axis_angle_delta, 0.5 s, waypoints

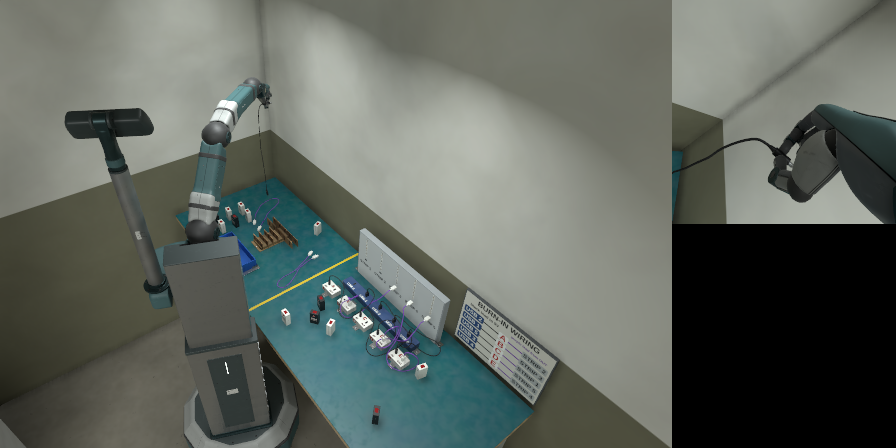R 726 -331 637, 25 -28 -93, 91 -26 32, 1, tips 18 33 107, 19 53 108, 6 45 62. Base. Camera -1281 -153 1617, 74 -18 -65, -23 -97 1

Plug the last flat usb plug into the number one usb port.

position: 0.0 0.0 0.0; gripper: 0.0; thumb: 0.0 0.4 -0.2; index: 0.3 -1.1 -0.8
base: 0.0 0.0 0.0
